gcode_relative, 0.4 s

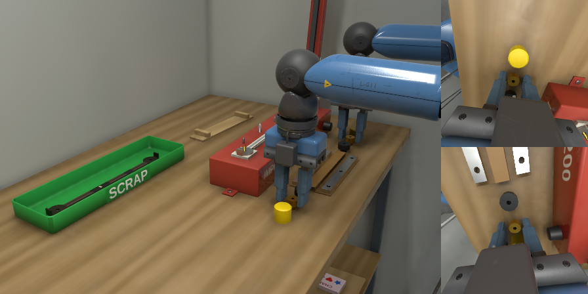R 407 -124 25, 0 0 -100, 100 2 0, 30. L 402 218 26, 0 0 -100, 100 2 0, 30. Camera 122 881 428, 50 -77 -40, -84 -54 -1

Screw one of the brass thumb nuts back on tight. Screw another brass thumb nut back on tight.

T1 G91 G1 X0.4 Y-0.1 Z-3.5
T2 G91 G1 X0.5 Y-0.9 Z-4.2
